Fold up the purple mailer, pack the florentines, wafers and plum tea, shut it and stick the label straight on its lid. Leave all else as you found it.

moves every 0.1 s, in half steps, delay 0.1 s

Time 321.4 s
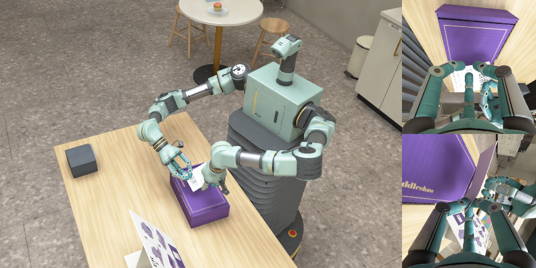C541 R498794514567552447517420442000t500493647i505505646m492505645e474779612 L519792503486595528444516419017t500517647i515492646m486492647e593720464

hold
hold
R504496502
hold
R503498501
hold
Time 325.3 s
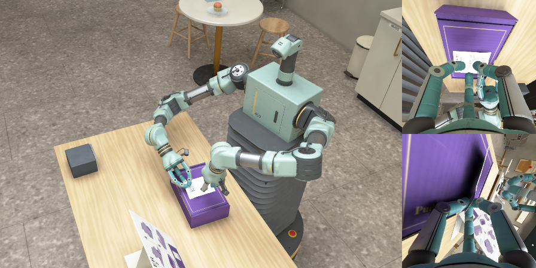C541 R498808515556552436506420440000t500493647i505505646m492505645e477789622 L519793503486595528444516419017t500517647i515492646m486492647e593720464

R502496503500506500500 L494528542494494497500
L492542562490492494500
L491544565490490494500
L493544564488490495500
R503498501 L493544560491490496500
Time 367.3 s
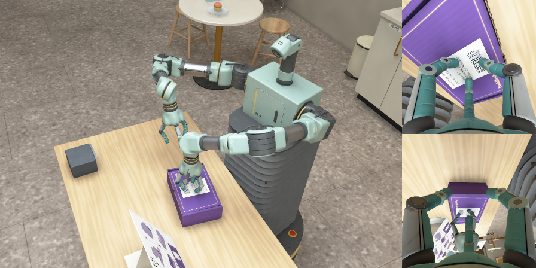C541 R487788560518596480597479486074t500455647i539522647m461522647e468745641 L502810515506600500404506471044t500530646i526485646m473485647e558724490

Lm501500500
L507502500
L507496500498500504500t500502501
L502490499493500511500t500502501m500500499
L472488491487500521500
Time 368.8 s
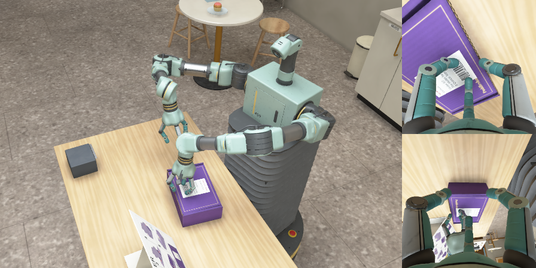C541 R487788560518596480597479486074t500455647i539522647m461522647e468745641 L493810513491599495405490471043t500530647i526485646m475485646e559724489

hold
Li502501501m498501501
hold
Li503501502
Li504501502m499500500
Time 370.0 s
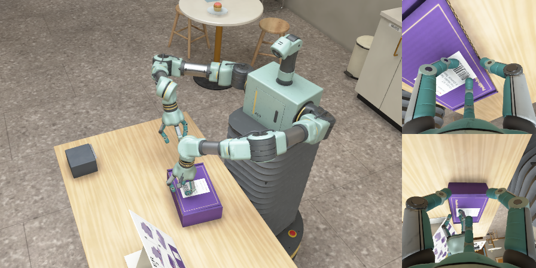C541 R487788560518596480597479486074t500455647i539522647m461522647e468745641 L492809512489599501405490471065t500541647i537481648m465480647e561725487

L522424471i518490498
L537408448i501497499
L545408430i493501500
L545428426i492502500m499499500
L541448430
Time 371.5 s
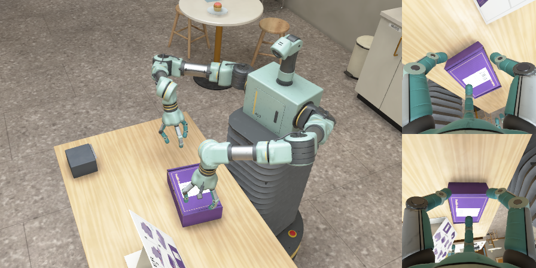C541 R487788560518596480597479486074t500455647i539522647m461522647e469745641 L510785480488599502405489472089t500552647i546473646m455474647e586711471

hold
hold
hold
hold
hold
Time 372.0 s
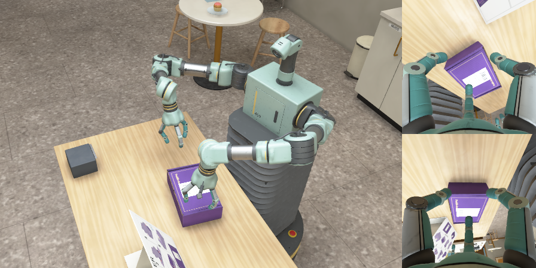C541 R487788560518596480597479486074t500455647i539522647m461522647e469745641 L510785480489599502405489471089t500552647i546473646m455474647e586711471

hold
hold
hold
hold
hold
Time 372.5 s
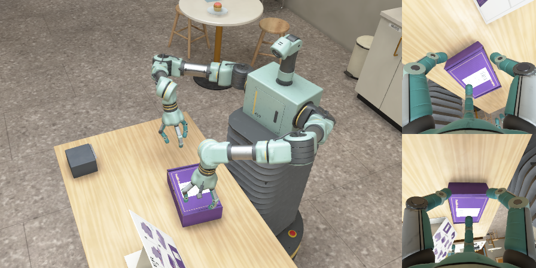C541 R487788560518596480597479486074t500455647i539522647m461522647e469745641 L510785480489599502405489472089t500552647i546473646m455474647e586711471

done
